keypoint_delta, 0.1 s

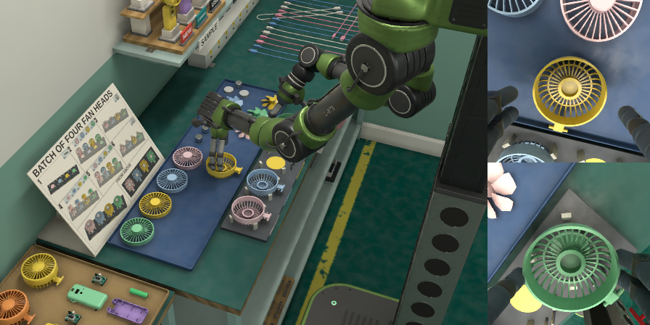R 147 1263 1557, -1 100 0, 92 1 40, 87, tips 0 -51 145, 12 53 147, -12 53 146. L -66 1269 1414, 0 100 -1, 19 1 98, 102, tips 0 60 145, 12 -59 146, -12 -59 146. Base. Camera 1348, 0 68 73, 100 0 0

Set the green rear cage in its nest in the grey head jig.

R501501500515500506489499494t500512500i500491501m500489500 L500500500502499506499500498t500501500i500500500m500500500 B500500500
